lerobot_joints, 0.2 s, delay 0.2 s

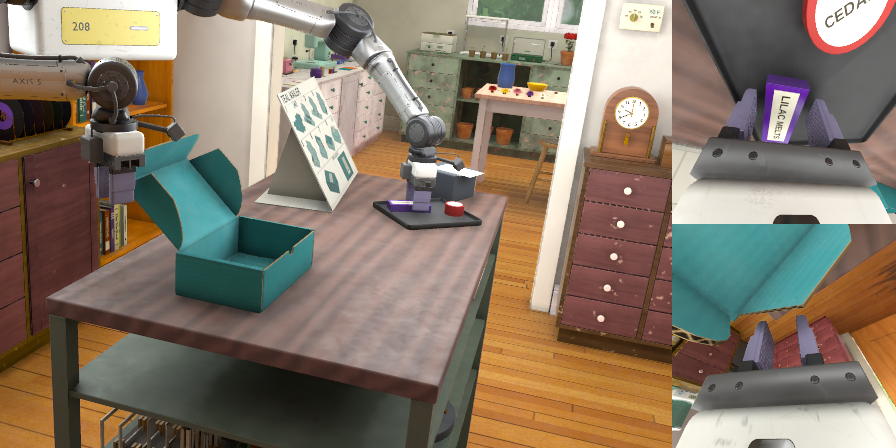R joints 64 41 -78 107 70 -90 -31, 485 -177 1032, 0 0 -100, 100 8 0, 30. L joints 56 75 -98 70 96 -49 51, 384 647 887, 0 0 -100, 85 -53 0, 62. Torso joints 487. Base. Camera 1555 -657 1371, -71 63 -31, 64 76 8
{"right_j1.pos": 63.6, "right_j2.pos": 40.8, "right_j3.pos": -78.0, "right_j4.pos": 106.6, "right_j5.pos": 69.6, "right_j6.pos": -89.9, "right_j7.pos": -30.7, "right_grip.pos": 32, "left_j1.pos": 56.1, "left_j2.pos": 75.2, "left_j3.pos": -97.7, "left_j4.pos": 70.4, "left_j5.pos": 96.4, "left_j6.pos": -49.1, "left_j7.pos": 51.4, "left_grip.pos": 66, "t1.pos": 487.0, "forward.pos": 0.0, "left.pos": 0.0, "turn_left.pos": 0.0}

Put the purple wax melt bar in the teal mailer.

{"right_j1.pos": 63.6, "right_j2.pos": 40.8, "right_j3.pos": -78.0, "right_j4.pos": 106.6, "right_j5.pos": 69.6, "right_j6.pos": -89.9, "right_j7.pos": -30.7, "right_grip.pos": 32, "left_j1.pos": 56.0, "left_j2.pos": 75.2, "left_j3.pos": -97.7, "left_j4.pos": 70.4, "left_j5.pos": 96.4, "left_j6.pos": -49.1, "left_j7.pos": 51.1, "left_grip.pos": 62, "t1.pos": 487.0, "forward.pos": 0.1, "left.pos": -0.1, "turn_left.pos": 0.0}
